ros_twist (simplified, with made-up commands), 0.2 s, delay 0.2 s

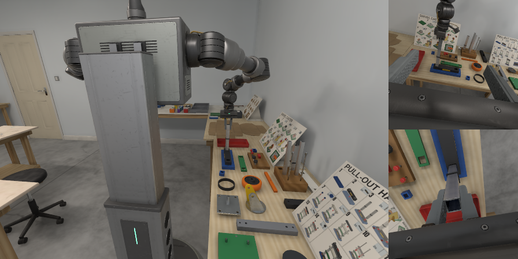R 526 -366 971, 0 0 -100, -1 100 0, 22. L 469 72 1188, 0 -99 -15, -100 0 0, 110. Base. Camera -625 -291 1353, 94 13 -33, 13 -99 -2

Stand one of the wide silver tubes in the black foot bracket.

right_twist: {linear: {x: 0.000, y: -0.001, z: -0.023}, angular: {x: 0.00, y: 0.00, z: 0.00}}
right_gripper: {position: 0.000}
left_twist: {linear: {x: 0.000, y: 0.000, z: 0.000}, angular: {x: 0.00, y: 0.00, z: 0.00}}
left_gripper: {position: 0.110}
cmd_vel: {linear: {x: 0.000, y: 0.000}, angular: {z: 0.00}}
